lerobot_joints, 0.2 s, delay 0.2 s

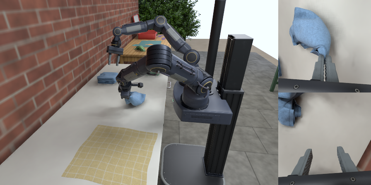R joints 6 45 26 63 -23 69 -109, 617 -126 1048, 13 30 -94, 79 55 29, 50. L joints 37 45 46 107 -29 36 -158, 465 109 910, 8 -55 -83, -1 83 -55, 3. Torso joints 530. Base. Camera 212 1088 1457, 16 -88 -46, -99 -17 -3
{"right_j1.pos": 5.7, "right_j2.pos": 44.6, "right_j3.pos": 25.6, "right_j4.pos": 63.1, "right_j5.pos": -23.0, "right_j6.pos": 69.3, "right_j7.pos": -108.6, "right_grip.pos": 45, "left_j1.pos": 36.9, "left_j2.pos": 45.1, "left_j3.pos": 45.5, "left_j4.pos": 107.3, "left_j5.pos": -29.3, "left_j6.pos": 36.4, "left_j7.pos": -157.8, "left_grip.pos": 2, "t1.pos": 530.3, "forward.pos": 0.0, "left.pos": 0.0, "turn_left.pos": 0.0}

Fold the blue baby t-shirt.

{"right_j1.pos": -1.8, "right_j2.pos": 49.0, "right_j3.pos": 24.3, "right_j4.pos": 60.8, "right_j5.pos": -28.4, "right_j6.pos": 69.1, "right_j7.pos": -109.2, "right_grip.pos": 45, "left_j1.pos": 43.5, "left_j2.pos": 48.0, "left_j3.pos": 47.6, "left_j4.pos": 106.3, "left_j5.pos": -36.0, "left_j6.pos": 39.1, "left_j7.pos": -159.2, "left_grip.pos": 0, "t1.pos": 529.9, "forward.pos": 0.0, "left.pos": 0.0, "turn_left.pos": 0.0}
